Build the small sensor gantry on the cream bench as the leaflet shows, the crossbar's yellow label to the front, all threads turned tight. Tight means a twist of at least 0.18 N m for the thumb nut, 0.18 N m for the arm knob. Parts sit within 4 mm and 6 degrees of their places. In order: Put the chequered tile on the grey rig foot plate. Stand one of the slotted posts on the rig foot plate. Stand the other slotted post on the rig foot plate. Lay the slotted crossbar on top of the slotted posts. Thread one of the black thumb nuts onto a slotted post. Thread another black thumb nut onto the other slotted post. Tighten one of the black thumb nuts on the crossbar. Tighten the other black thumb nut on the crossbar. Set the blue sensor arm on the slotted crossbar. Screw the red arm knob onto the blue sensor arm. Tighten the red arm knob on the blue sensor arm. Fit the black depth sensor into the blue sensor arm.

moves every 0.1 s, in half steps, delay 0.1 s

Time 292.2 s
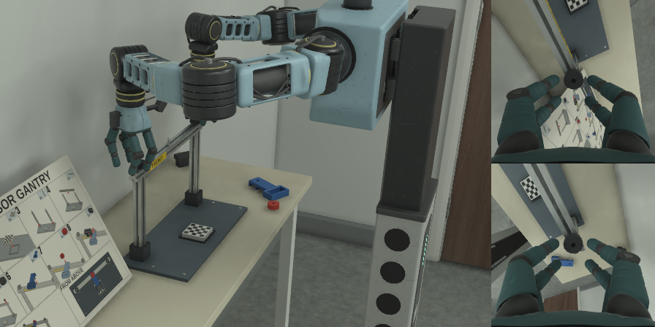C524 R481674705499600500430500572038t519473631i519527631m481527631r481473631e529631764 L448674628500600500570500429038t518527631i519473631m481473631r481526631e491611565

hold
R502488501 L503488502
R503468502 L503466502
R510450503t500491500i500510500m500510500r500490500e495466509 L501442498503496499500
R523444508500496500500t500482500i500518500m500519500r500481500e501452519 L496424491510484494500e511480492
R542452514500486500500i500517500r500483500e514452533 L489416483518466487500
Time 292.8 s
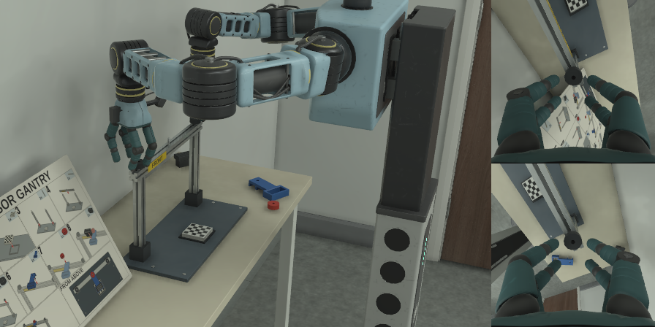C524 R481669706499600500430500572046t519468631i519531631m481531632r481469631e529627765 L448668628500600501571501429038t518527631i519473631m481473631r481527631e492609564

R571470525500462500500 L482418471530446483500
R593496538500436500500 L476424461541430479500
R609528547501412498500 L469430453552420481500
R613556551501398498500 L465436448557414484500
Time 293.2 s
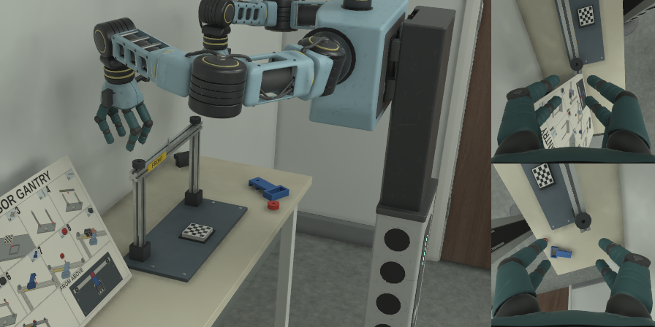C524 R490665709498600500419499559073t519455631i519545631m481545631r481455631e533624771 L445657625506599516586503449038t518527631i519473631m481473631r481527631e496608561

R614584554501390498500 L462442445560410490500
R608604553501390498500 L461448442560408495500
R602620552502396497500 L461450439561408502500
R593628547501404498500 L460452436561410506500
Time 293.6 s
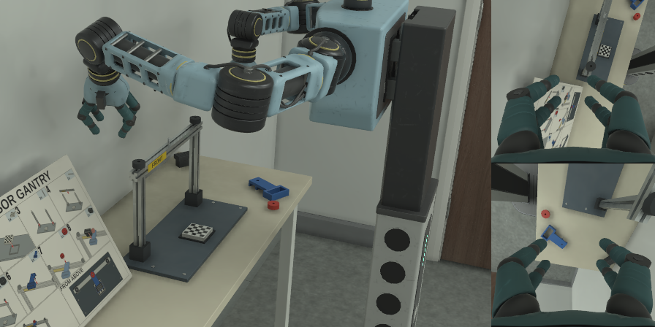C524 R507676717498600500400498504074t519455631i519545631m481545631r481455631e549628782 L439647617497587548600505498038t518527631i519473631m481473631r481527631e507611553

R581636543501414498500 L458454436557414513500
R570640539501424498500 L459458438550422517500e585526474
R558640535501438498500 L461464442540438515500
R546632528500452500500 L468472455527458513500
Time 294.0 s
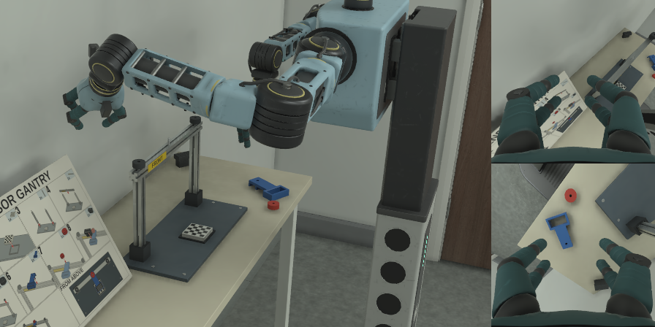C524 R521698724499600500411499455074t519455631i519545631m481545631r481455631e564633787 L431639607464568564588502547038t518527631i519473631m481473631r481527631e522614547

R530614519500468500500 L480482470514476508500
R519586511500480500500
R510552506 L498496495
hold
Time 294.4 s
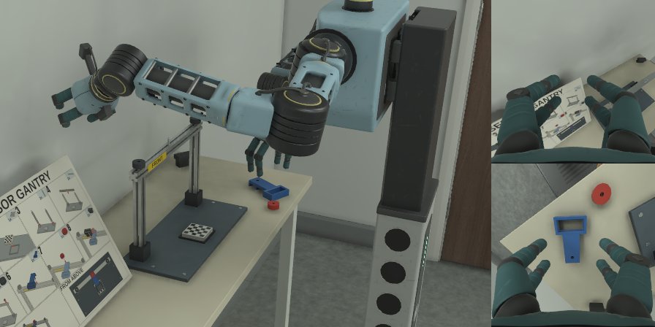C524 R526719728500600500423500436074t519455631i519545631m481545631r481455631e569638786 L426636601449558564578500563038t518527631i519473631m481473631r481527631e527616546

hold
hold
hold
R503522499
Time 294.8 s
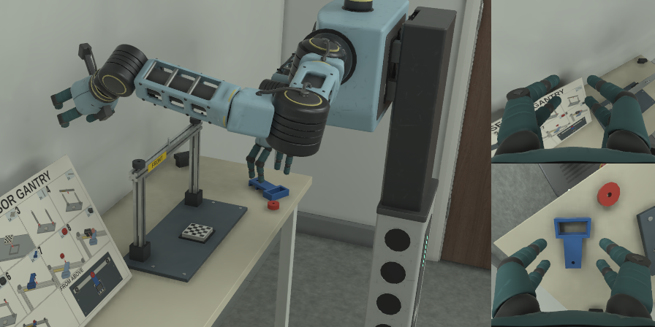C524 R527721728500600500424500435074t519455631i519545631m481545631r481455631e569639786 L426636600449558563578500563038t518527631i519473631m481473631r481527631e527616546

R503544499e491514491
R503558499e489518487
R502556501501500503500e489518487 Le500502500
R502540501
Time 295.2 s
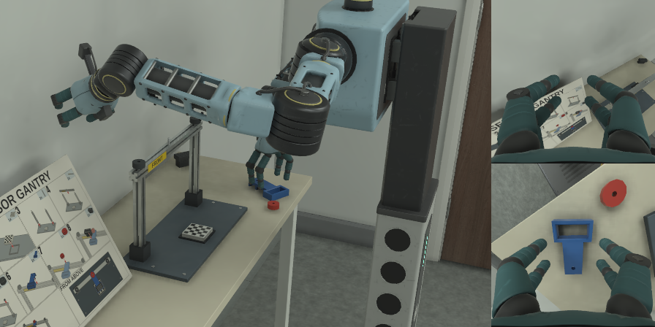C524 R527726728500600500424500435074t519455631i519545631m481545631r481455631e568641785 L426636600449558563578500563038t518527631i519473631m481473631r481527631e527616546

hold
hold
Rt500506500i500494500m500495500r500506500
Rt500512500i500488500m500489500r500512500
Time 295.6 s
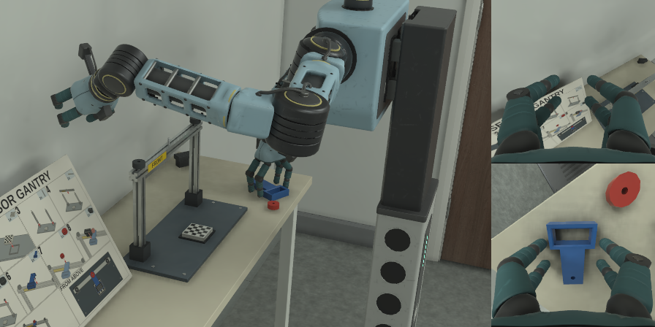C524 R527731728499600500424500435074t519455631i519545631m481545631r481455631e567642784 L426636600449558563578500563038t518527631i519473631m481473631r481527631e527616546

Rt500512500i500488500m500489500r500512500
Rt500512500i500488500m500489500r500512500
Rt500499500i500501500m500488500r500512500
Rm500488500r500512500
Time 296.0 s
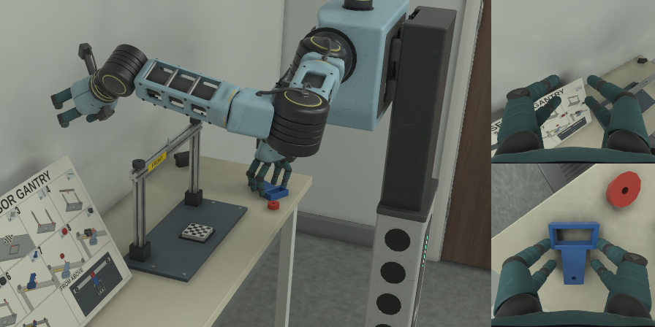C524 R527731728499600500424499435059t519464631i519539631m481535631r481466631e567642784 L426636600449558563578500563038t518527631i519473631m481473631r481527631e527616546

Rt500502500i500498500m500498500r500501500
Rt500517497i500477496m500483494r500517494
Rt500530492i500458487m500466484r500533484
Rt500537486i500446476m500456473r500543474
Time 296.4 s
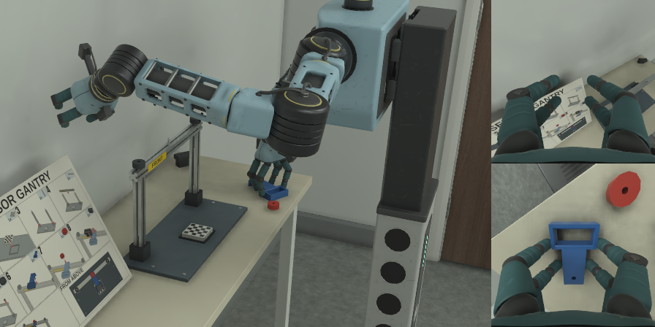C524 R527731728499600500424499435057t519465631i519539631m481525631r481477630e567642784 L426636600449558563578500563038t518527631i519473631m481473631r481527631e527616546

Rm500457475r500540476
hold
hold
R503474499
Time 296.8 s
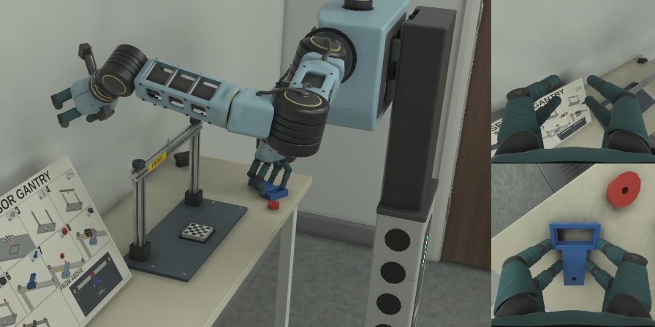C524 R527731728499600500424499435056t519466630i519538631m481524630r481479629e567642784 L426636600449558563578500563038t518527631i519473631m481473631r481527631e527616546

R500446496
R494420485
R489402471
R480384454
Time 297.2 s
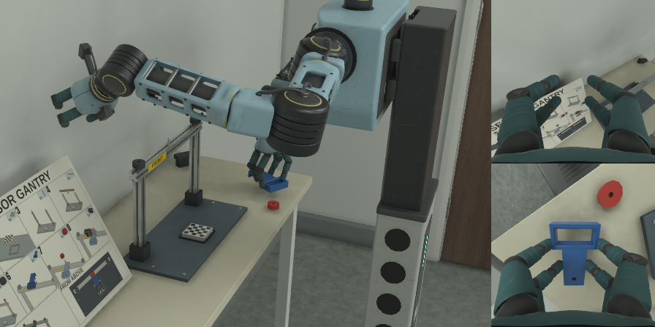C524 R526723727499600500424499435056t519466630i519538631m481524630r481479629e567640785 L426636601449558563578500563038t518527631i519473631m481473631r481527631e527616546

R470368438
R459362425e414484477
R453362416e394480464
R447366411
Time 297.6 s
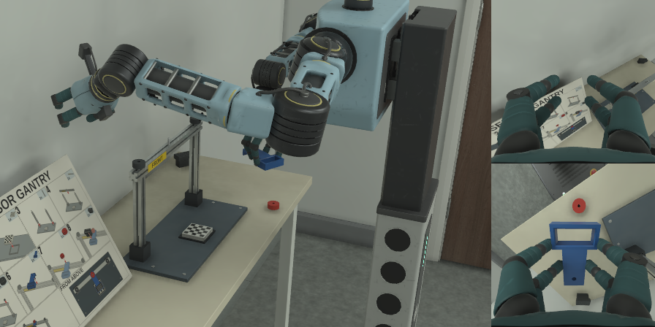C524 R519699715499600500423499436056t519466630i519538631m481524630r481479629e555637783 L426636600449558563578500563038t518527631i519473631m481473631r481527631e527616546

R442370403500496500500
R435378400500492500500
R429386394500486500500 L503498502
R420396389500478500500 L503498502502500501500
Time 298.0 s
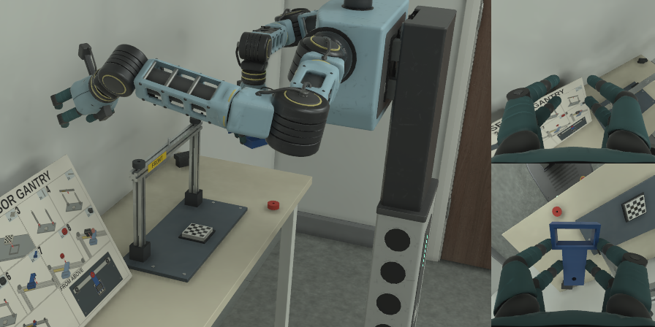C524 R510681702499600501425500434056t519466630i519538631m481524630r481479629e540634775 L426636600449558563578500563038t518527631i519473631m481473631r481527631e527616546

R413408385499470502500e395432389
R405424383497462501500e409428383
R399440382497456501500e426434379
R397462385499452502500
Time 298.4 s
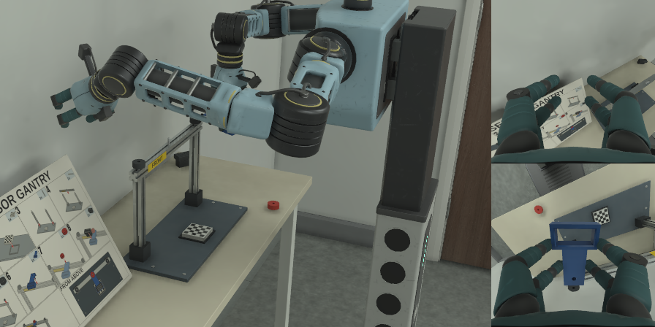C524 R495667683500600501437500422056t519466630i519538631m481524630r481479629e522625757 L426636600448557564578500563038t518527631i519473631m481473631r481527631e527616546

R399482394499452502500
R412500415499458502500
R432510437498466503500
R456510464
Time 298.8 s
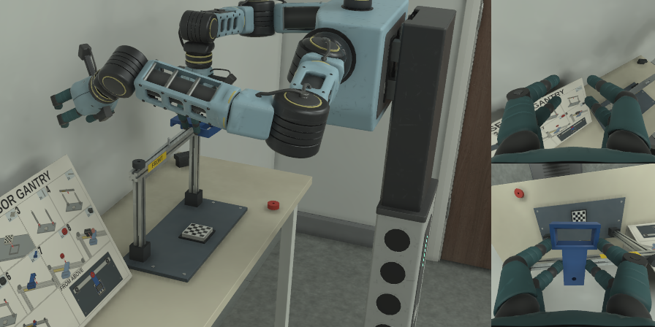C524 R479664666501600501459501409056t519466630i519538631m481524630r481479629e514619736 L426636600448557564578500563038t518527631i519473631m481473631r481527631e527616545

hold
R493502496
R500500500499498502500
hold
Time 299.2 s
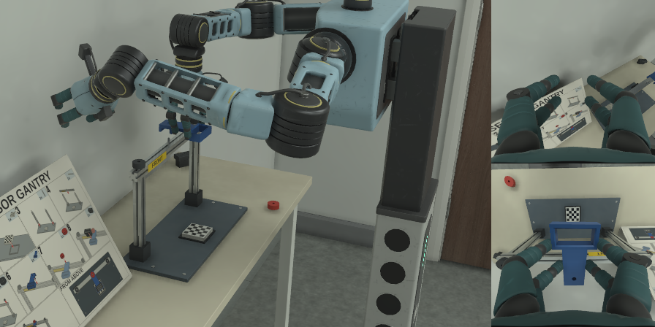C524 R475665663499600500465500406056t519466630i519538631m481524630r481479629e513618730 L426636601448557564578500563038t518527631i519473631m481473631r481527631e527616545

hold
hold
R503510504
R503522504499498497500
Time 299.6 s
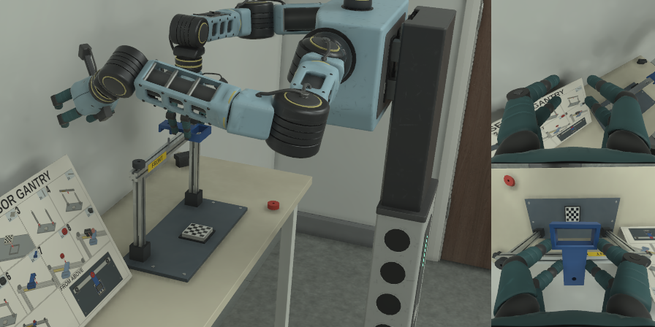C524 R475666663499600500465500406056t519466630i519538631m481524630r481479629e513618730 L426636600448557564578500563038t518527631i519473631m481473631r481527631e527616545

R503530504
R503528504500498496500
R503520502499498497500
Ri500447475r500538477
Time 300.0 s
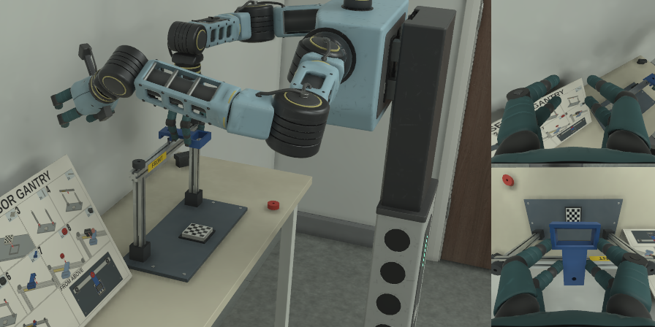C524 R475670663501600500466500406056t519466630i519538631m481524630r481479629e513620730 L426636601448557564578500563038t518527631i519473631m481473631r481527631e527616545

hold
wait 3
R503500504
R503504504
R503508502
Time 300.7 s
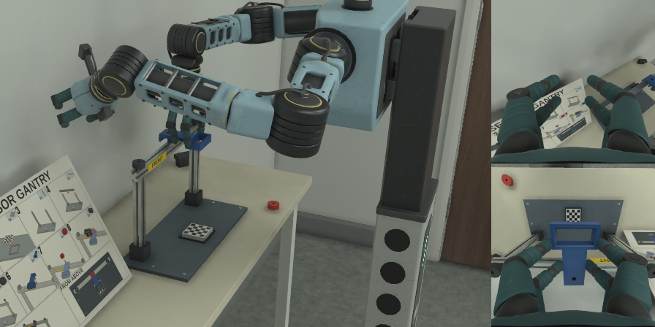C524 R475671663502600499467500406056t519466630i519538631m481524630r481479629e513621730 L426636600448557564578500563038t518527631i519473631m481473631r481527631e527616545

R503512502
R503514502
R503514502
R503514502
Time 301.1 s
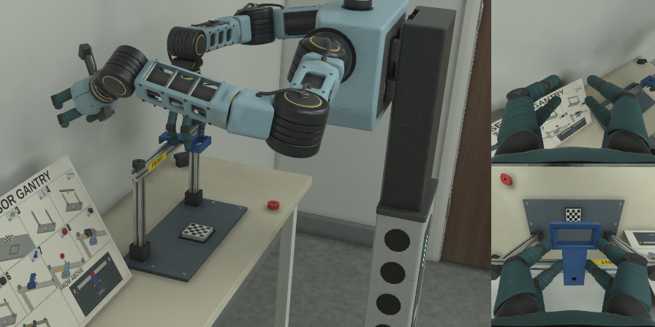C524 R475673663502600499467500406056t519466630i519538631m481524630r481479629e513622730 L426636601448557564578500563038t518527631i519473631m481473631r481527631e527616545

R503514502
R503514502
R502512501
R502508501
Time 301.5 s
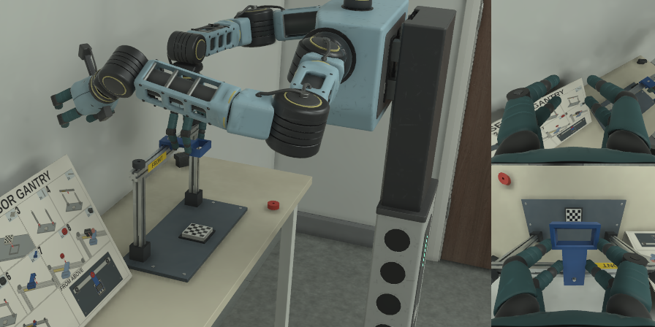C524 R475676664502600499467500406056t519466630i519538631m481524630r481479629e514624730 L426636601448557564578500563038t518527631i519473631m481473631r481527631e527616545

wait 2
Rt500533488i500449477m500459477r500537479
Rt500517496i500473494m500478492r500519493
Rt500499500i500501500m500501500r500499500
Rt500498500i500502500m500502500r500498500
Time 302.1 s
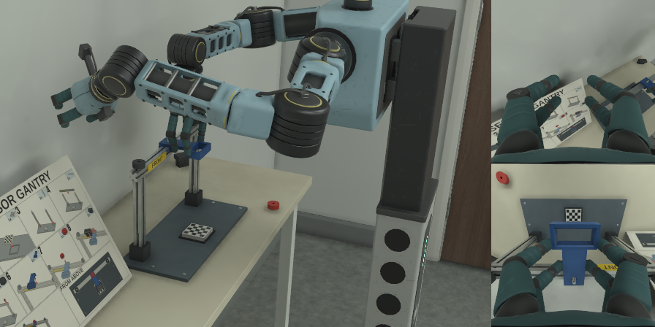C524 R475676663502600499467500406057t519466630i519539631m481525630r481478630e514624730 L426636601448557564578500563038t518527631i519473631m481473631r481527631e527616545

Rt500496500i500504500m500504500r500496500
Rt500489500i500511500m500518500r500481501
Rt500486500i500514500m500522500r500476501
Rt500493500i500507500m500516500r500481501
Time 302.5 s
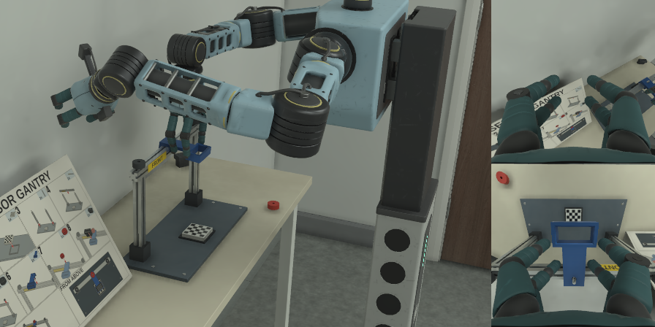C524 R475677663502600499467500406072t519458631i519546631m481535631r481468631e514624730 L426636601448557564578500563038t518527631i519473631m481473631r481527631e527616545

Ri500499500r500491500
Ri500494500r500497500
Ri500495500
hold
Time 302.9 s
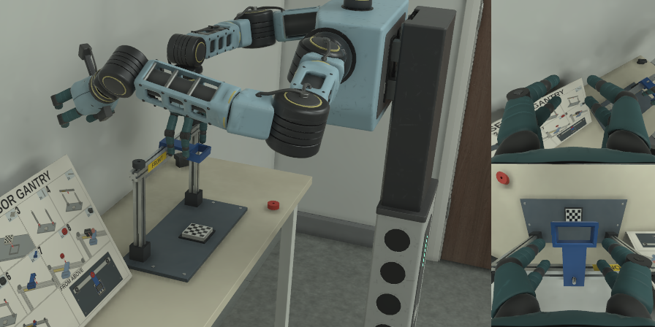C524 R475676663502600499467500406079t519453630i519548631m481546631r481455631e514624730 L426636601448557564578500563038t518527631i519473631m481473631r481527631e527616545

Rt500501501
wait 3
R503498502
hold
hold
R503484502
R503464502i500499500m500498501r500501500
R509448505500494500500t500511500i500488500m500487501r500512500
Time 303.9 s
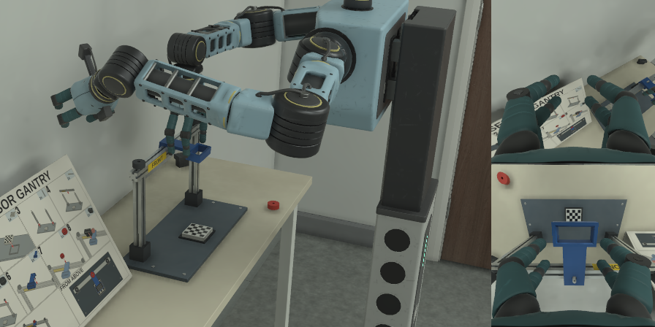C524 R475675664502600499467500406076t519454631i519546631m481546631r481454631e514624730 L426636601448557564578500563038t518527631i519473631m481473631r481527631e527616545

R517442514500486500500m500487500
R538450530500466500500t500511500i500488500m500489500r500512500e502478538
R561466550502442501500t500511500i500488500m500489500r500512500e510486565
R584490567502420501500t500512500i500488500m500488500r500512500e519498589
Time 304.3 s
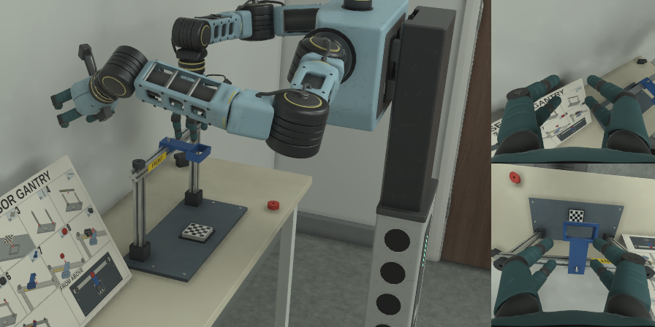C524 R478667666501600500477500403052t519466632i519535631m481534631r481466631e514620733 L426636600448557564578500563038t518527631i519473631m481473631r481527631e527616545

R604516581500404500500t500505499i500493499m500492499r500507499e529508601
R613544585500400500500t500516495i500475492m500475492r500525492e541524607
R616564587501400498500t500506498i500492498m500491498r500508498e550534603
R614580584501406498500t500517495i500478492m500478492r500522492e557538596
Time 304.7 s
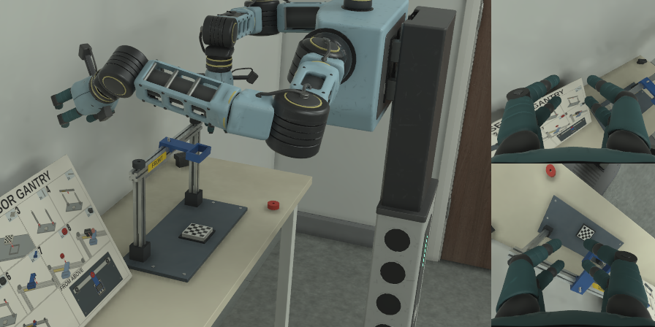C524 R496671680499600500535500406016t519482629i519515628m481514628r481486628e520622753 L426636601448557564578500563038t518527631i519473631m481473631r481527631e527616546

R610592577501414498500t500495502i500509503m500509503r500491503e560536586
R604602572501420498500
R600610567501428498500
R593616563501434498500r500493502
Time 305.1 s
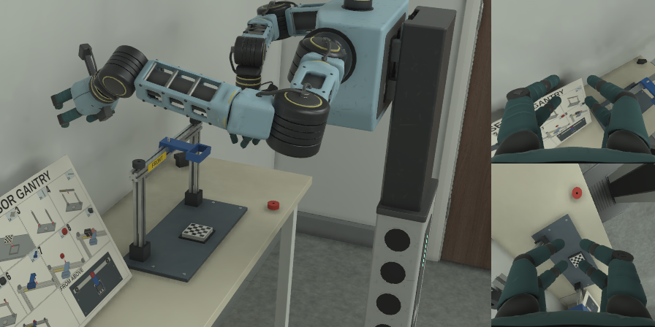C524 R512687692499600500573501431026t519478630i519521630m481520630r481480630e530629767 L426636601448557564578500563038t518527631i519473631m481473631r481527631e527616546

R588622560501440498500i500502501
R578626553499448497500
R567626544499458497500
R552614534500468500500
